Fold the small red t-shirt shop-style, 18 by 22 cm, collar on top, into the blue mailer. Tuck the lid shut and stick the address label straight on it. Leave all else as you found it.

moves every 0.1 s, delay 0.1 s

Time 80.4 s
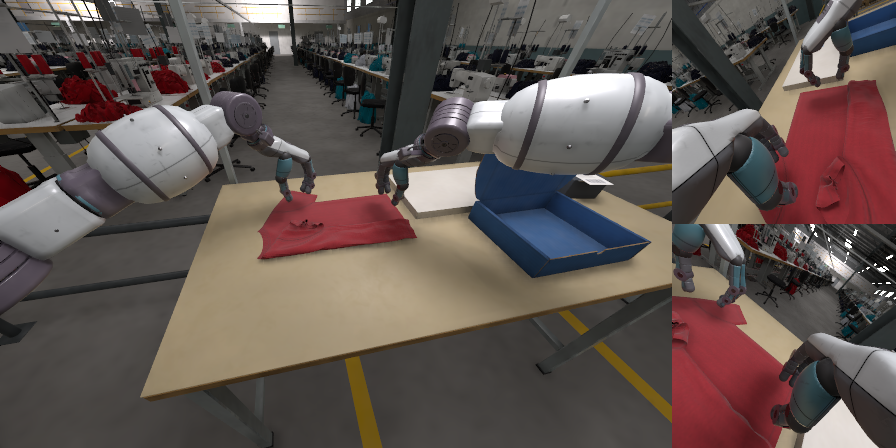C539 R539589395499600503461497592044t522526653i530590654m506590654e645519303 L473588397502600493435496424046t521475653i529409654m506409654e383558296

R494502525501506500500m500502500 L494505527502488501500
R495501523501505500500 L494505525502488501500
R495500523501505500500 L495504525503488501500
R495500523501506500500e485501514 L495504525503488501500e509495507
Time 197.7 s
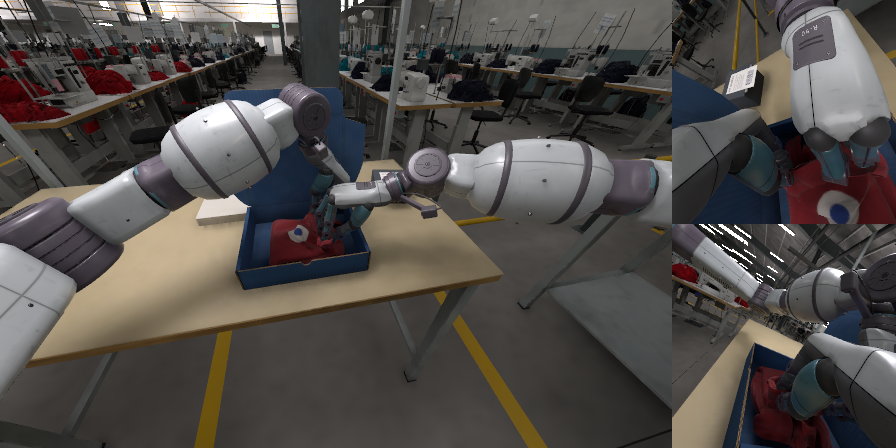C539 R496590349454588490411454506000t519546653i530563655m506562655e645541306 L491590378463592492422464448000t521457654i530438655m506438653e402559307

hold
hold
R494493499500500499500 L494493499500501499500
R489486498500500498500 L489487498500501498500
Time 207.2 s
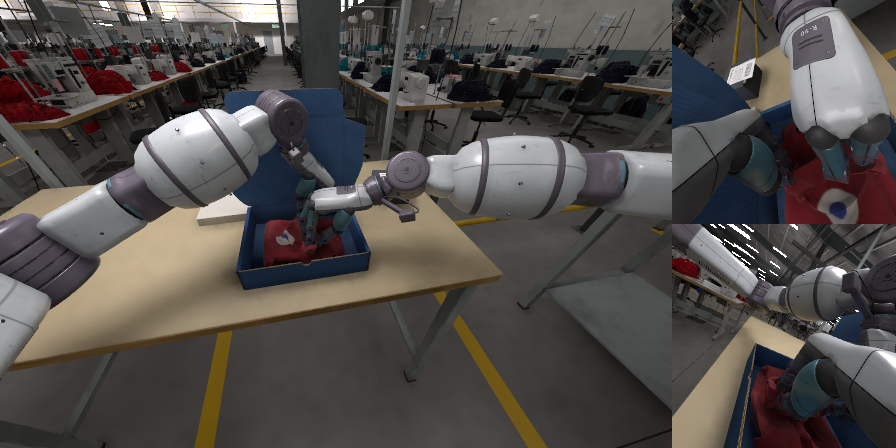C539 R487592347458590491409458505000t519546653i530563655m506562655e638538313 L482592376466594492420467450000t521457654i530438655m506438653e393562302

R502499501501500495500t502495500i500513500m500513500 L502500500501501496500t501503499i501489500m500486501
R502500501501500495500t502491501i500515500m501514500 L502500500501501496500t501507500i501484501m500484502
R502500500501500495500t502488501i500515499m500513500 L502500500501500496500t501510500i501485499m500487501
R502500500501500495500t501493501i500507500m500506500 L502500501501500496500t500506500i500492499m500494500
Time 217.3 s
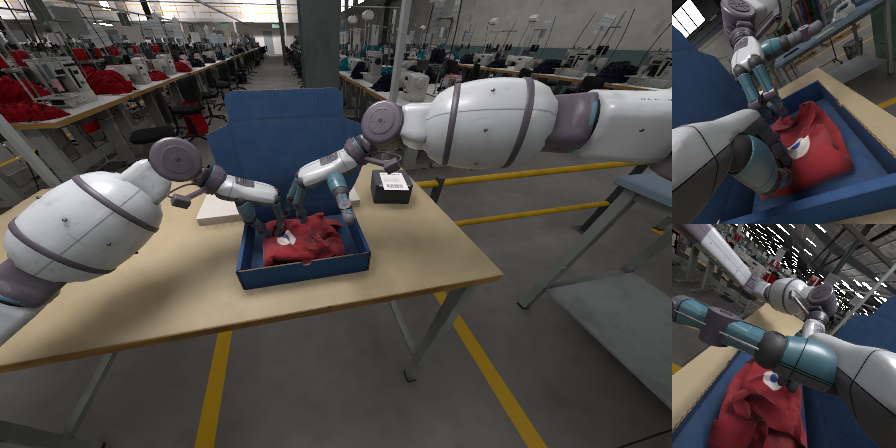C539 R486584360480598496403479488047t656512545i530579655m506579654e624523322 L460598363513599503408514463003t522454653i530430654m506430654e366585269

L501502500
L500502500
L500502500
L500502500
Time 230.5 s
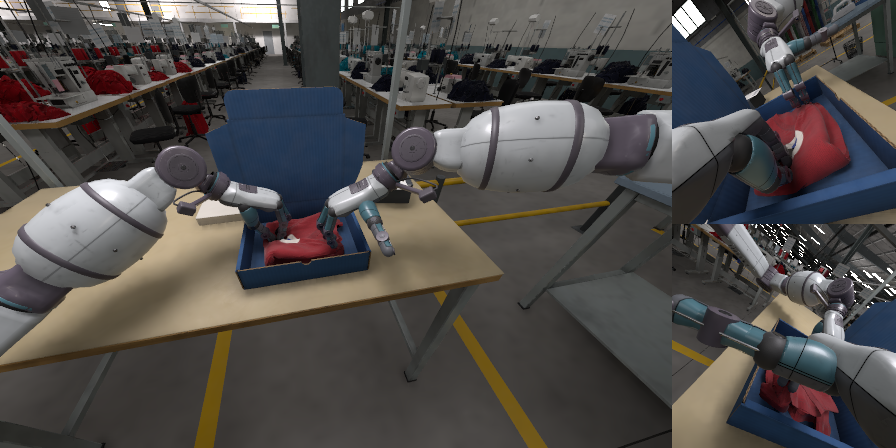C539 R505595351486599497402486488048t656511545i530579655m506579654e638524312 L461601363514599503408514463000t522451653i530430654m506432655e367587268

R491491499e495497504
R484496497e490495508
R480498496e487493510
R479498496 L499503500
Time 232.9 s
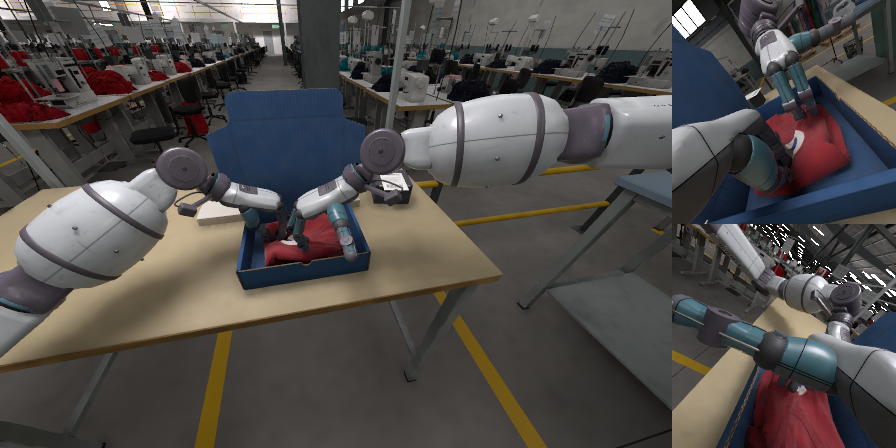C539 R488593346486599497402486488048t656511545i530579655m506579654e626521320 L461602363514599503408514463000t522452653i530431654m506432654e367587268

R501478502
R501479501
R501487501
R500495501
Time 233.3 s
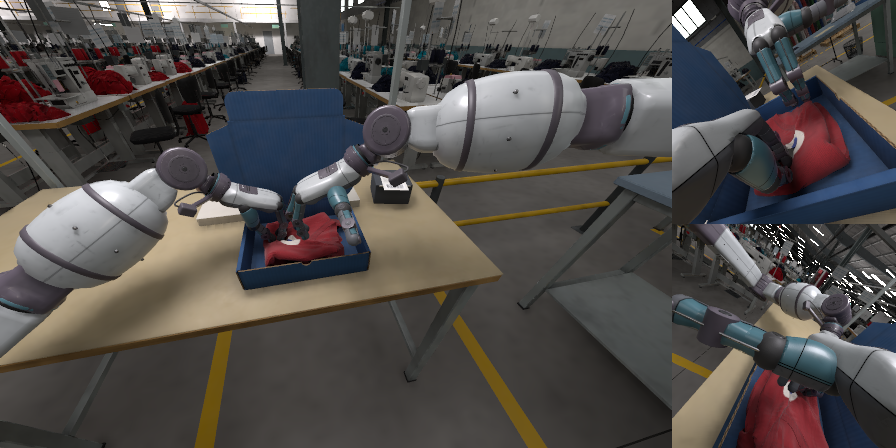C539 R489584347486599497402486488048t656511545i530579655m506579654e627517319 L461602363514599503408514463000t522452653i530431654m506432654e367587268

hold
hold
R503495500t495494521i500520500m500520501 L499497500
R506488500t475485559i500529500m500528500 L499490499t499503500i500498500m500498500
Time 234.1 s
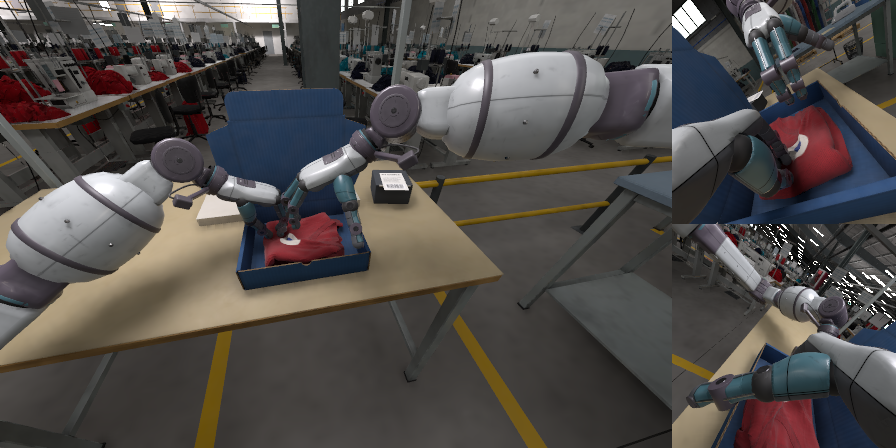C539 R492578347486599497402486488094t601492631i530607655m506606655e630515316 L461597363514599503408514463012t521458653i530426654m506426654e367585269

R517486501498504502500t459512505 L499481498499496498500
R526487500496509505500t489505500e529509477 L498476497499493495500
R532488500495512507500t494502499e535515471 L497475496499491494500
R533488499495512508500 L497474496499491494500
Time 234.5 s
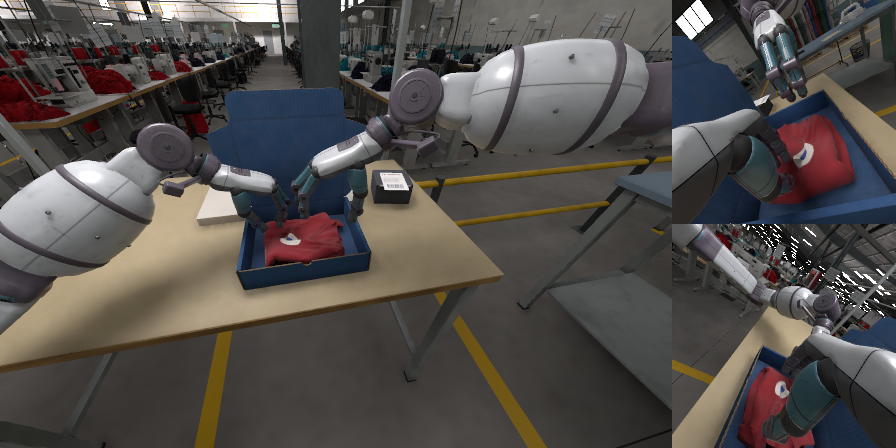C539 R499572347483598495402482494081t525507654i530608655m506608654e638516310 L461589362517599503411516458020t521462653i530422654m506422654e366583268

R531489500495511508500 L498475496499491494500
R530489500495511507500 L497476497498490494500
R531490500494511507500 L497476497498490494500
R531489500494512507500 L497475497499491494500e491492492
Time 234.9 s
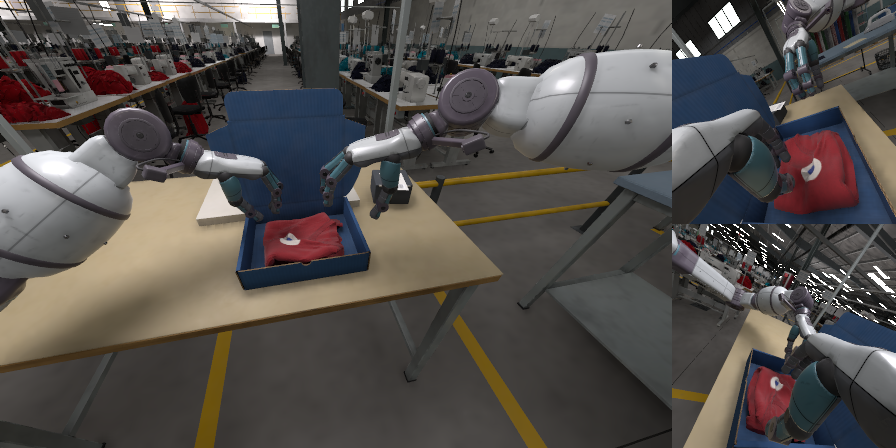C539 R511567347471595492405472512080t522507653i530608655m506608654e651522297 L460578360524597504419523446020t521462653i530422654m506421654e362581265

R532489500495512507500 L498475496499491494500
R530490500496511507500 L497477496499491494500
R519494499497506504500 L498486497
L499495499500498498500
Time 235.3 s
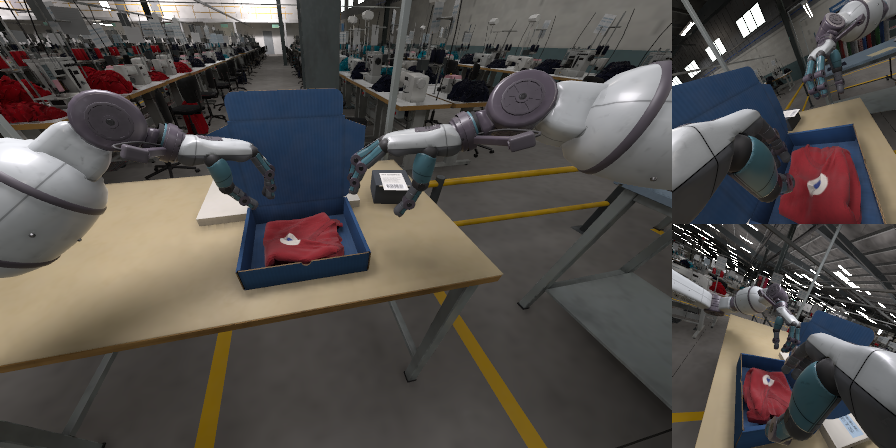C539 R523562347460591491412464530080t522507653i530608655m506608654e662527283 L459568359532595506429528435020t521462653i530422654m506421654e359578263

hold
R498501502500500500500 L499502502
hold
hold
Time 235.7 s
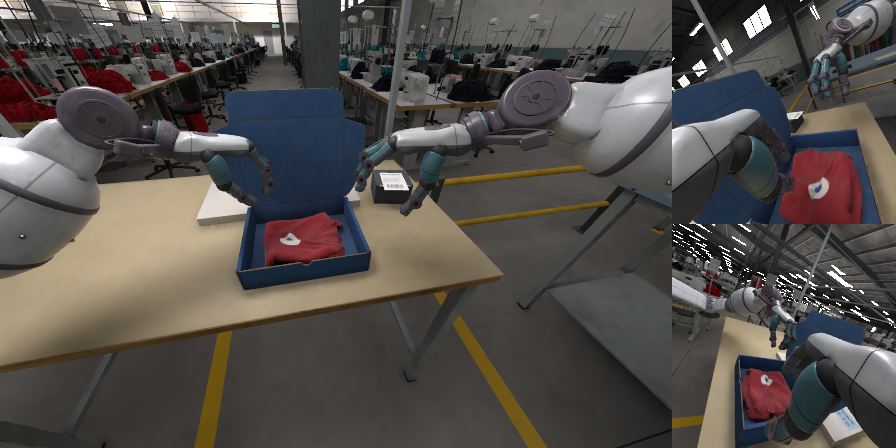C539 R525561347459591491413464532080t522507653i530608655m506608654e663528281 L459567359534594507431529434020t521462653i530422654m506421654e359578262

hold
R500500500
hold
R500501501499501500500
R499502504498503500500
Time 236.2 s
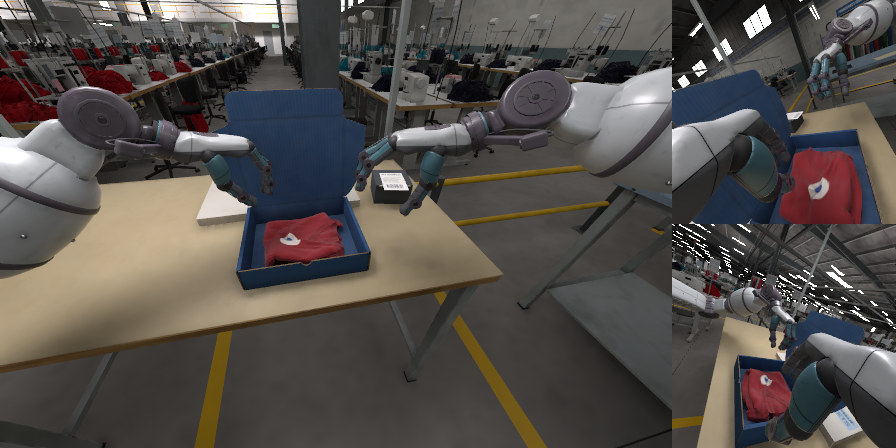C539 R525561347459591491413463532080t522507653i530608655m506608654e663528281 L459567359534594507431529434020t521462653i530422654m506421654e359578262

R498503507498505501500
R497504511497507501500
R496506513496509502500
R496507516495511503500
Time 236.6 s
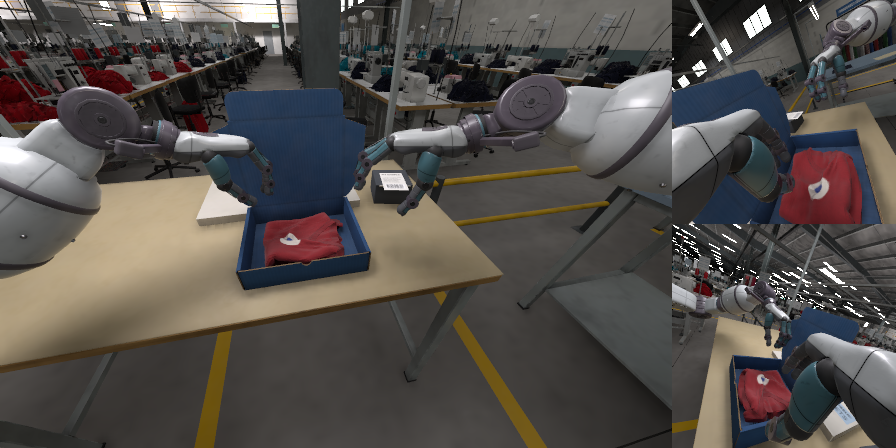C539 R524562350457590491415464539080t522507653i530608655m506608654e662528282 L459567359533594507431529434020t521462653i530422654m506421654e359578262

R496508518495512503500e496492504
R496508521494513504500e497491504
R496508522494515505500e496489504
R497508524494516506500e496489504
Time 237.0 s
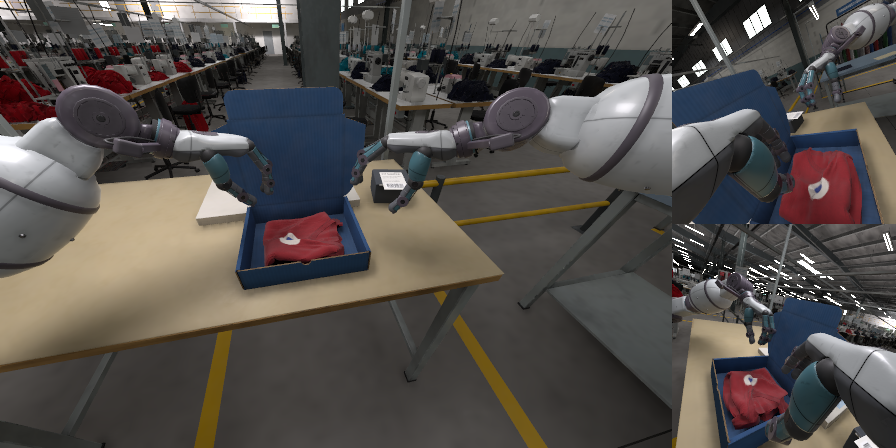C539 R522565358452587491425464556080t522507653i530608655m506608654e661524283 L459566359533594507431529434020t521462653i530422654m506421654e359578262

R498507524494516508500e496490504
R499507525494516509500e496490504
R501506525494516510500e495487504
R503505524494515511500e495484503
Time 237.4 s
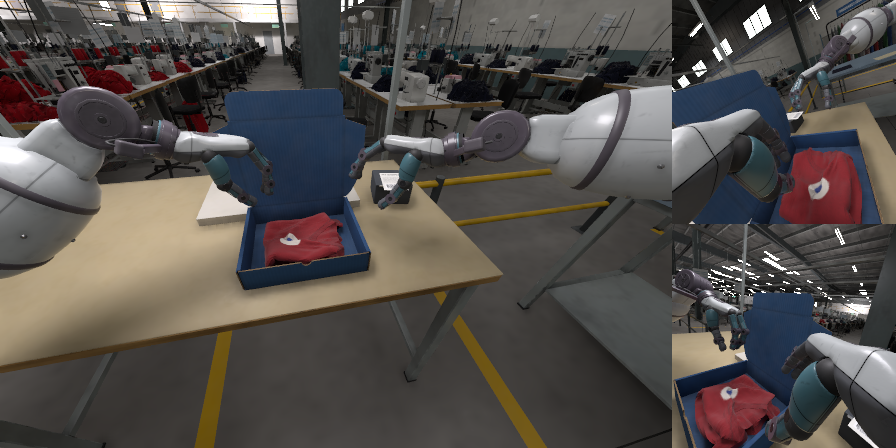C539 R520568368442581494443464574080t522507653i530608655m506608654e659521286 L459567359533594507431529434020t521462653i530422654m506421654e359578262

R505502523494514513500
R507500520494513514500
R510499518495511515500e493480501
R511496515495509515500e495483500
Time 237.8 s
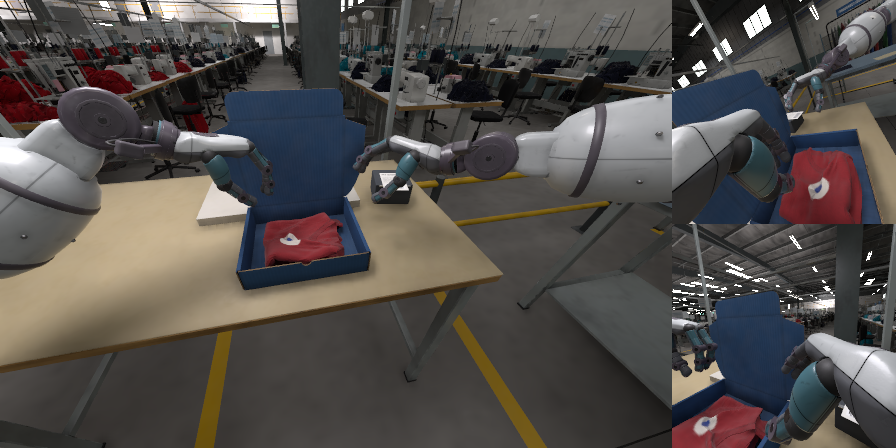C539 R521569377428569500466464587080t522507653i530608655m506608654e657514287 L459567359533594507431529434020t521462653i530422654m506421654e359578262

R514496512494507515500e495483499
R515493508494505516500e495480498
R516494503493503516500e495482498
R517492500492501516500e495481497
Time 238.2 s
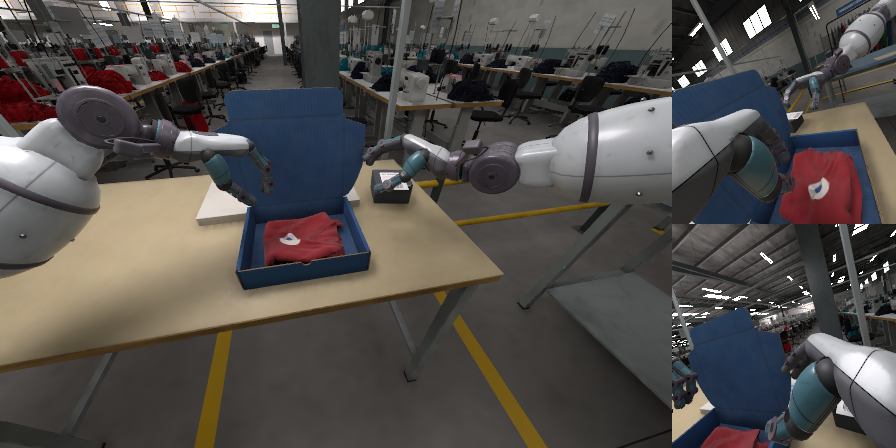C539 R526566383414552504484466593080t522507653i530608655m506608654e655507286 L459567359534594507431529434020t521462653i530422654m506421654e359578262

R518492497492500515500e495481496
R519492494492498514500e496482495
R519492491492497513500e496483495
R520493488491496512500e496483494
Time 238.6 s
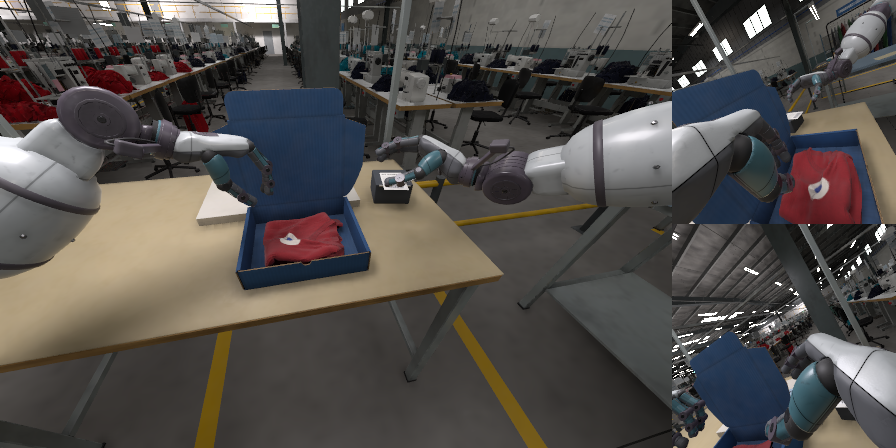C539 R533562382405532500491474596080t522507653i530608655m506608654e653500284 L459567359534594507431529434020t521462653i530422654m506421654e359578262

R520494487491495511500e496484494
R519494487491494510500e496486495
R518494487491494509500e496486495
R517495487491495508500e498489494
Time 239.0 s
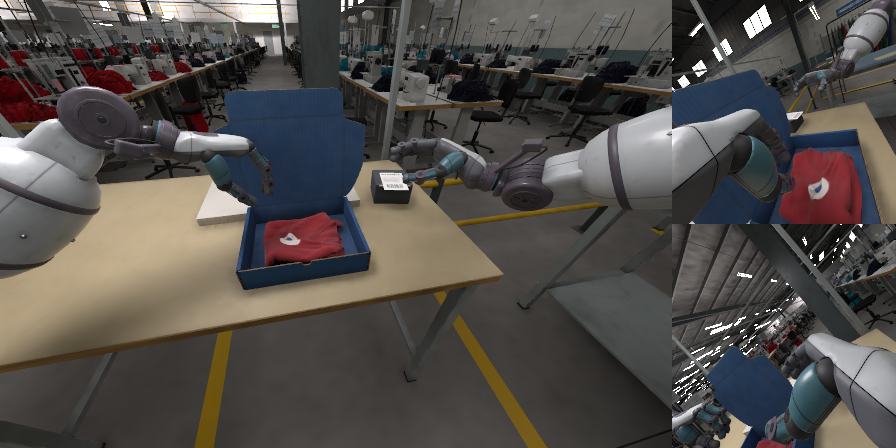C539 R542558376402516491488485598080t522507653i530608655m506608654e652493282 L459567359534594507431530434020t521462653i530422654m506421654e359578262

R516495488492495507500e498490495
R515496489493495505500e498491495
R512497491494496504500e498492496
R509498492495497503500e498494497
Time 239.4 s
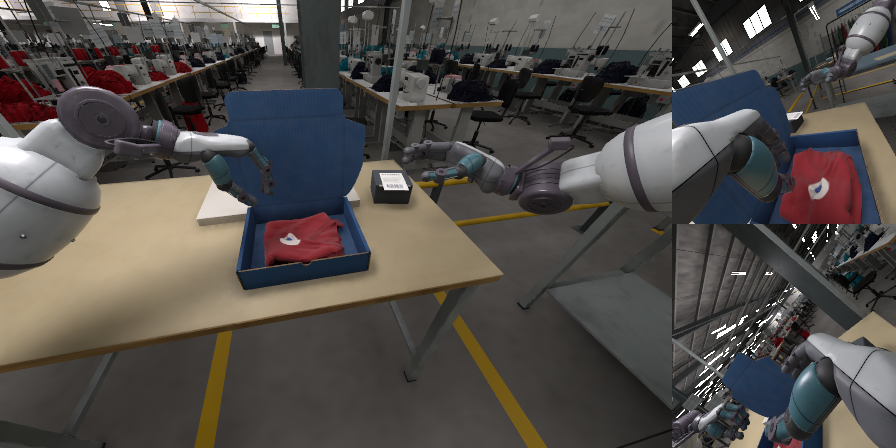C539 R549555371402504483483495598080t522507653i530608655m506608654e651489279 L459567359534594507431530434020t521462653i530422654m506421654e359578262

R506498494497497502500
R504499497
R501500499499499501500
hold
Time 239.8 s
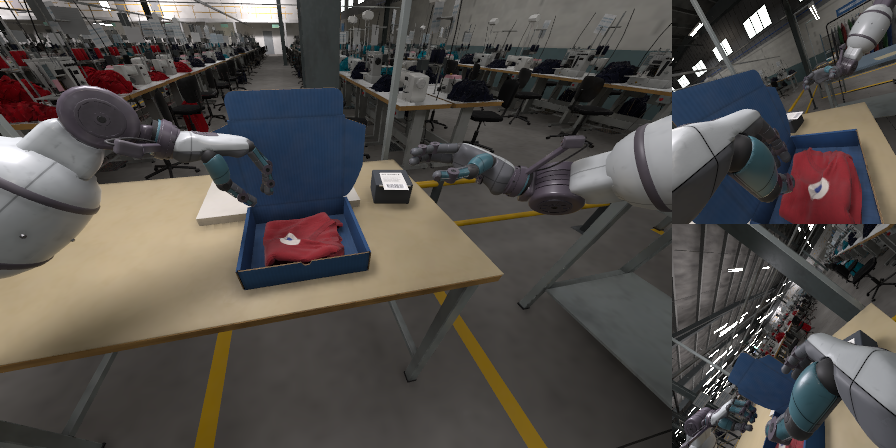C539 R552554369402501479479500598080t522507653i530608655m506608654e651487278 L459567359534594507431529434020t521462653i530422654m506421654e359578262

R500500500500500500500
R500500500
hold
R498501502 L501499500500496495500
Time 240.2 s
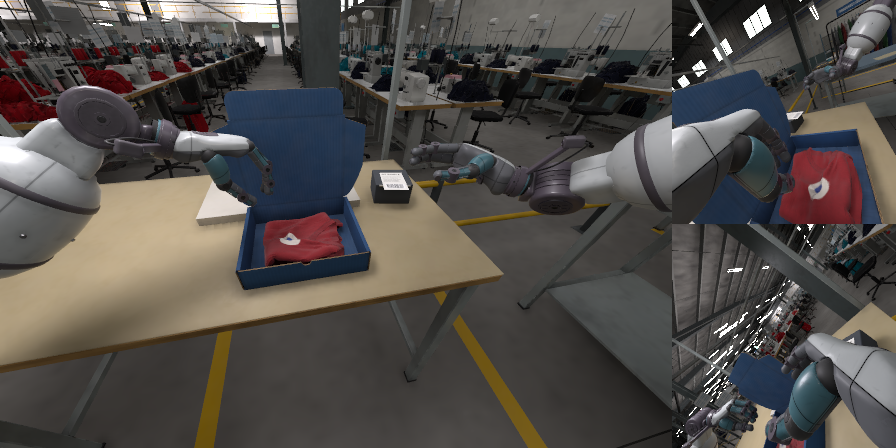C539 R552554368402500479479500598080t522507653i530608655m506608654e651487278 L459567359533594507431529434020t521462653i530422654m506421654e359578262

R497501505 L501499501499492490500
R496501506 L501499501498490488500
R496500506 L501499501499489487500
R496500506 L502499501499489487500
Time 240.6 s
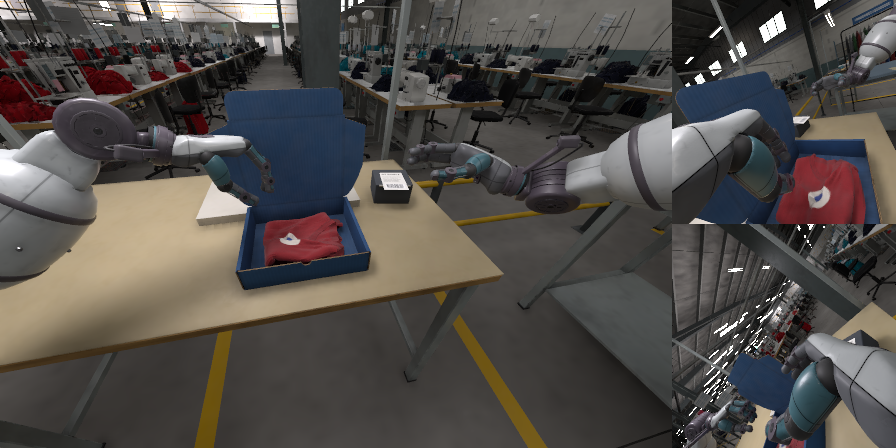C539 R551555370402500479479500598080t522507653i530608655m506608654e650487279 L460566359543590509441535428020t521462653i530422654m506421654e358581258

R496500506 L503500501499489486500
R496501507 L502499502499489486500
R496501507 L502499501499489487500
R496501506 L502499501499489487500
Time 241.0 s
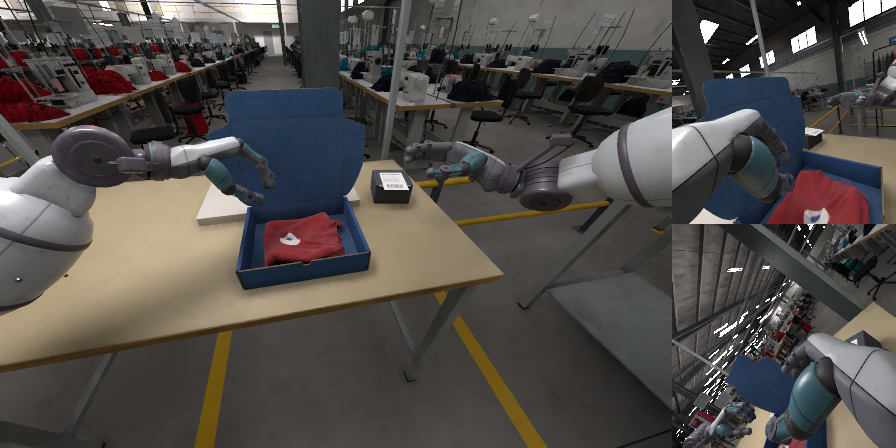C539 R549555372402500479479500598080t522507653i530608655m506608654e649488282 L461565360557580516461544419020t521462653i530422654m506421654e356587251

R497501506 L503500501499489487500
R497501506 L503501501499488487500e501514486
R496500506 L504500500499489487500
R496500506 L503499500499489487500
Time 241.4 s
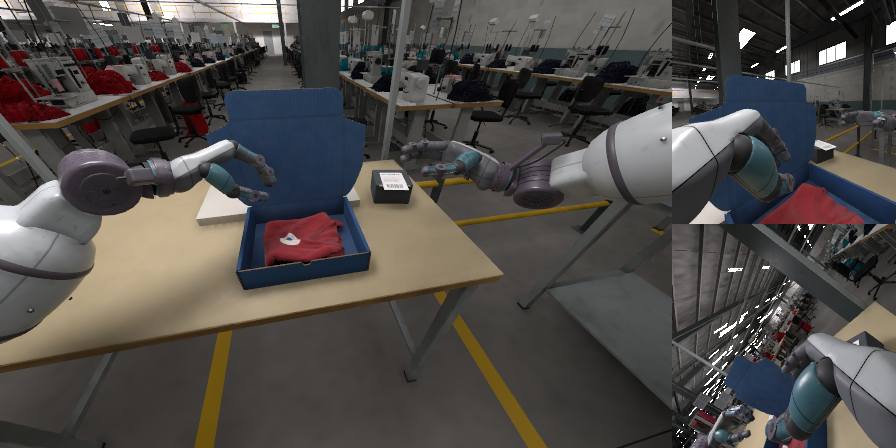C539 R547555375402500479479500598080t522507653i530608655m506608654e648489284 L463564361568569525483548414020t521462653i530422654m506421654e356593245

R496501506 L503500501499489487500
R496501506 L504500501499489487500
R496501506 L504501501499489487500
R496500506 L505500501499489487500
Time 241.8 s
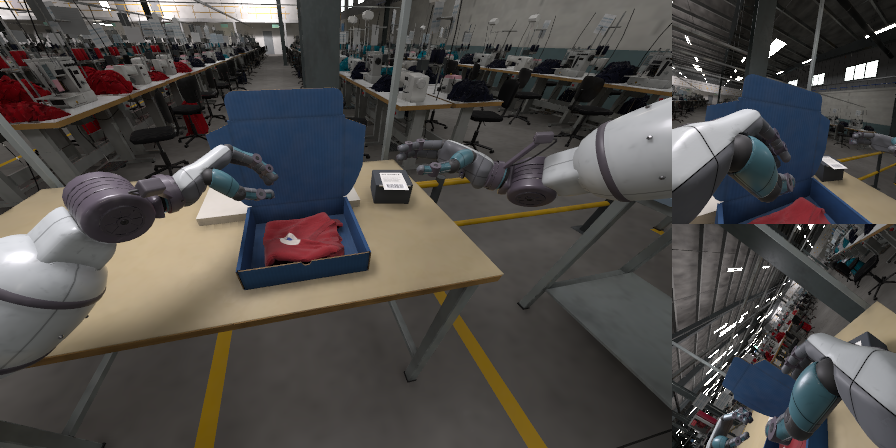C539 R546556377402500479479500598080t522507653i530608655m506608654e647489287 L464563362575556535506547412020t521462653i530422654m506421654e361603241

R496501506 L504500501499489487500
R496501506 L505499501499489487500
R497501506e495499506 L505500501499488487500
R496500506e495499506 L505500500499488487500
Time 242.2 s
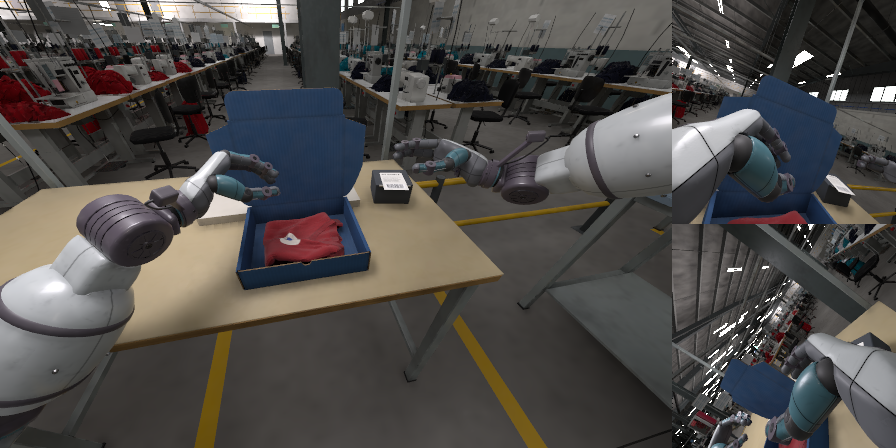C539 R544556380402500479479500598080t522507653i530608655m506608654e645490289 L466562363578542546528543414020t521462653i530422654m506421654e373619240

R496501506e495499506 L505501501499489487500
R496501506 L506500501499489488500
R496501506 L506500501499489488500
R496501506 L506500501499489487500
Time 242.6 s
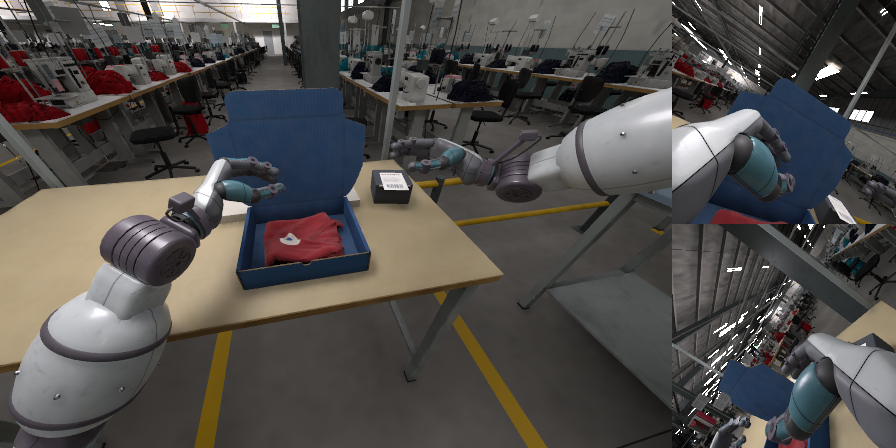C539 R542556382402500479479500598080t522507653i530608655m506608654e643489292 L467561363576528558549534420020t521462653i530422654m506421654e393635239

R497501506 L506500501499488487500
R497500506 L507500501498488487500e562525500
R496500506 L507499501498489487500e552518501
R496501506 L507499501499489487500e542512502
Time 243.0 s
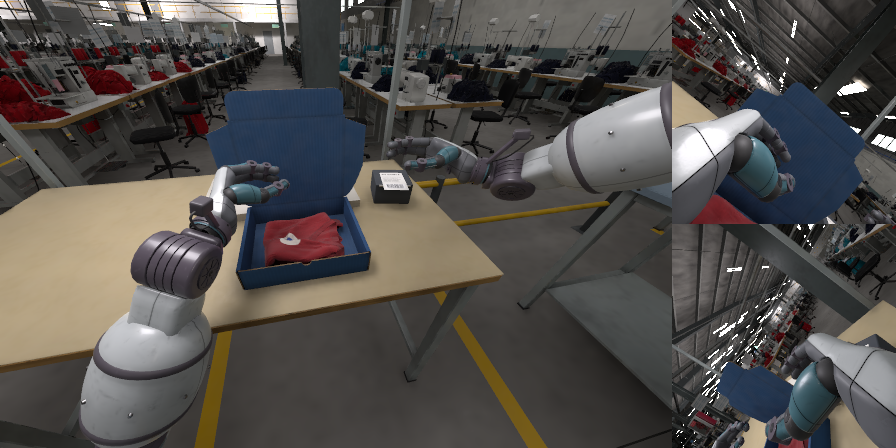C539 R541556385402500479479500598080t522507653i530608655m506608654e641490294 L469561364570515570567522429020t521462653i530422654m506421654e417647239

R496501506 L506499502499489487500e537509502
R496500506 L507500502498489488500e535506503
R495500506 L507499502498489488500e531504505
R494502507 L505499506499492492500e510499510
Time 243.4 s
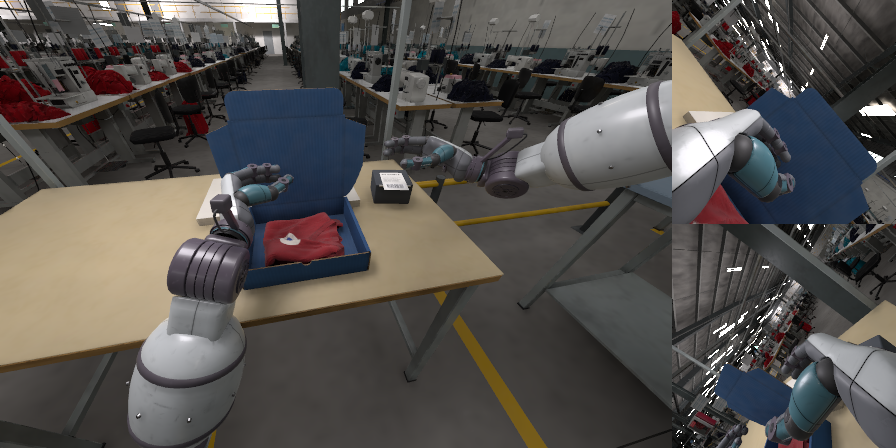C539 R539557388402500479479500598080t522507653i530608655m506608654e639490296 L471560365560504580580507440020t521462653i530422654m506421654e433652239

R493503508 L502498512e486492515
R491503508 L499497515e471487518
R489503508 L500496515e469486518
R490503508 L500497515e471485517
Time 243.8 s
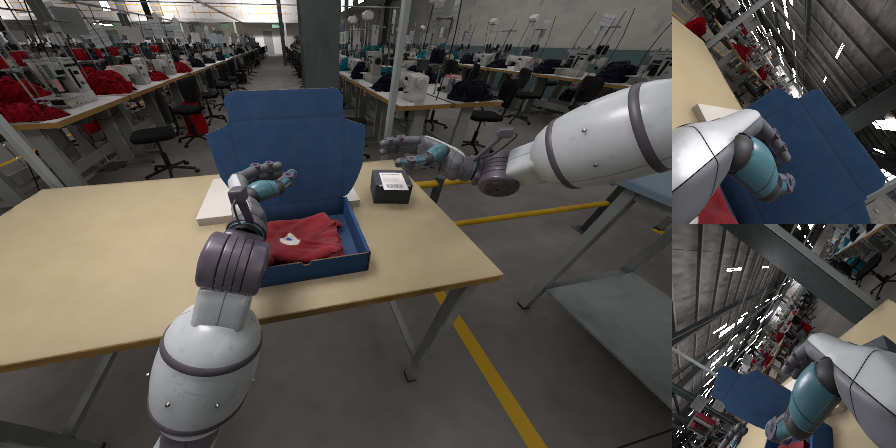C539 R536558391402500479479500598080t522507653i530608655m506608654e636491300 L471558369554500584584500446020t521462653i530422654m506421654e431649245

R491503508 L500497515e481488515
R492503508 L500497514e492492513
R492503507 L500498514e499495511
R494502505 L500498509e500497507
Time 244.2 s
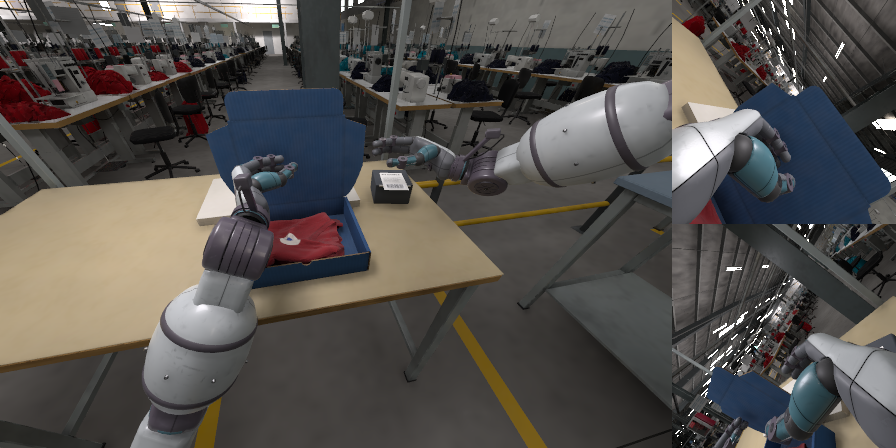C539 R532559394402500479479500598080t522507653i530608655m506608654e633492304 L471557375554500584584500446020t521462653i530422654m506421654e423644251

hold
R500504504500501500500
hold
hold
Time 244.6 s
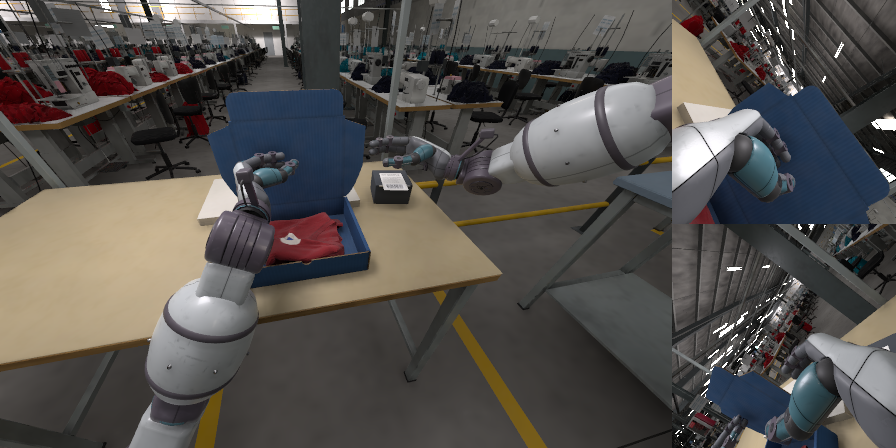C539 R531559395402500479479500598080t522507653i530608655m506608654e632493306 L472556378555500584584501445020t521462653i530422654m506421654e423644254

hold
hold
R500503505
R500504506
R500505507
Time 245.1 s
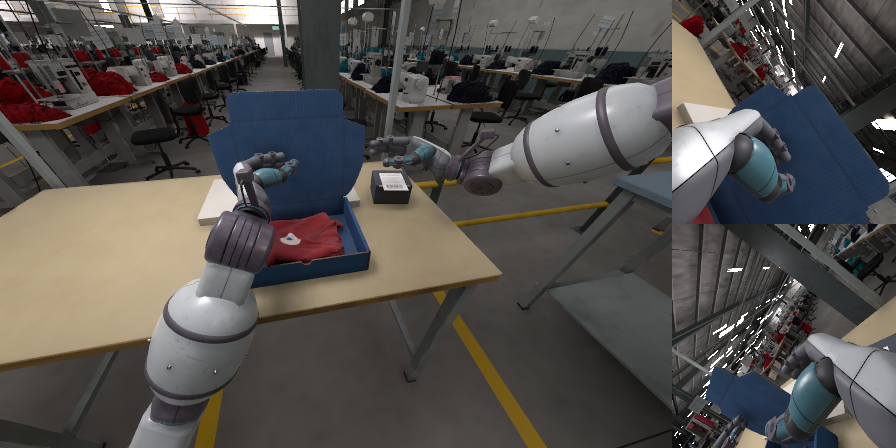C539 R531559395402500480480499598080t522507653i530608655m506608654e632493306 L472556377555500584584501445020t521462653i530422654m506421654e423644254

R500505507
hold
R500504504
hold
hold
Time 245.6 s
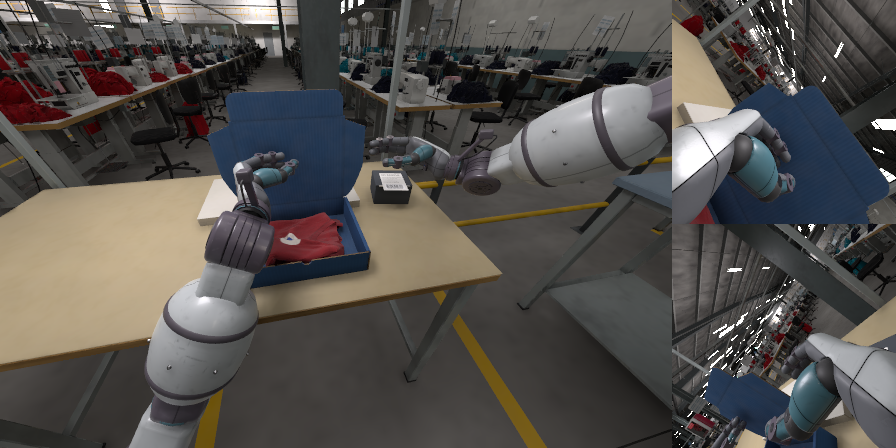C539 R531559396402500480480499598080t522507653i530608655m506608654e632493307 L472556377555500584584501445020t521462653i530422654m506421654e423644254

Le482492504
Le464483508
Le455477510
L499505504
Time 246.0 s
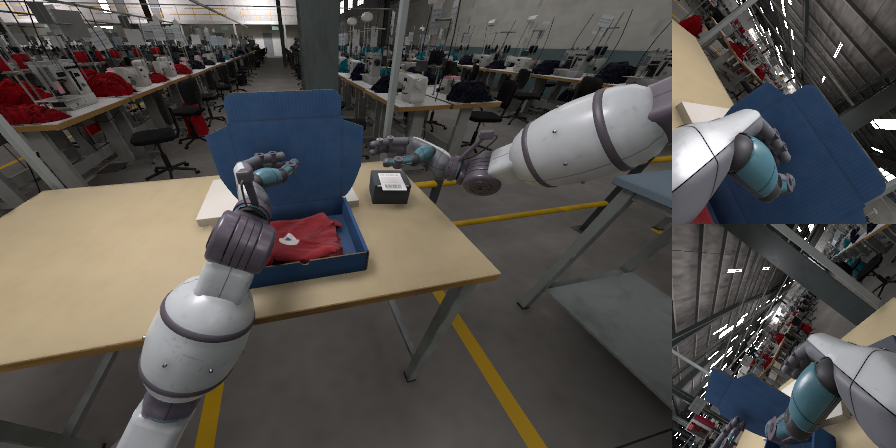C539 R531559396402500480480499598080t522507653i530608655m506608654e631493307 L472556377555500584584501445020t521462653i530422654m506421654e417642255

L499506504499500500500
hold
hold
hold
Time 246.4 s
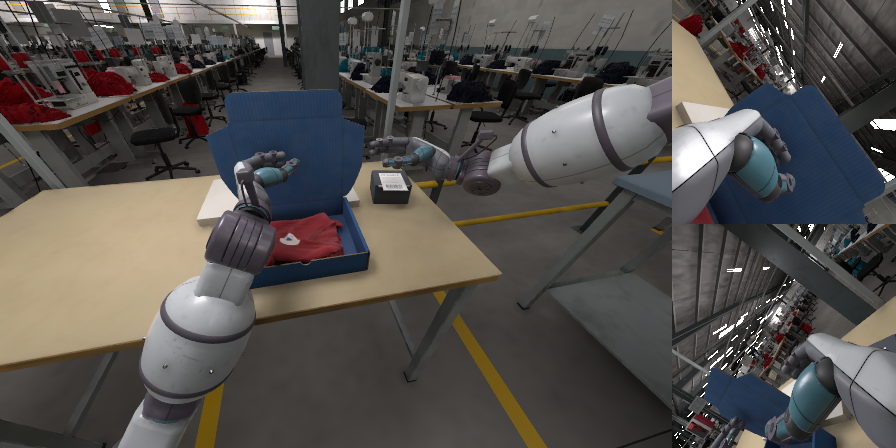C539 R531560396402500480480499598080t522507653i530608655m506608654e631493307 L472556377555500584584501445020t521462653i530422654m506421654e418642255

L499501501
L499500499
L501497496500500500500
L501496495
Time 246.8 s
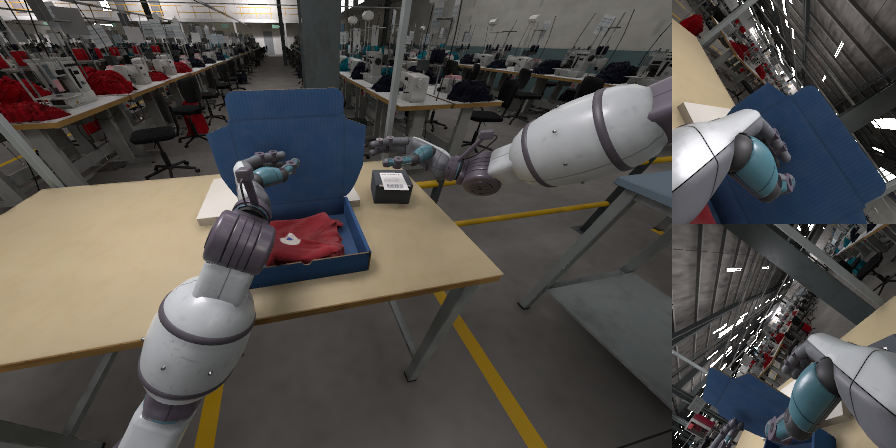C539 R531560396402500480480500598080t522507653i530608655m506608654e632493306 L472555376555500584584500445020t521462653i530422654m506421654e419642254

hold
hold
hold
hold
